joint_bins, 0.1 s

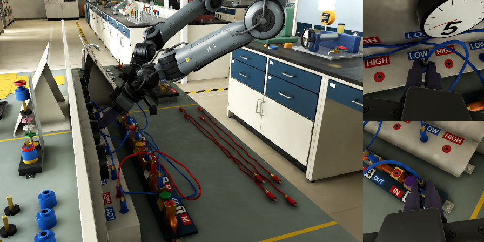R joints -19 21 -5 83 -34 -12 1, 368 -228 95, 54 46 -71, 65 -76 0, 10. L joints 0 -2 -37 66 15 -23 5, 462 -15 95, 66 -23 -71, -33 -94 -1, 10. Torso joints 737. Base. Camera 535 960 493, -29 -87 -39, -95 32 0

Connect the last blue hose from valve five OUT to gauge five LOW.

128 128 128 127 128 129 127 1 128 128 128 127 128 129 128 1 128 128 128 128
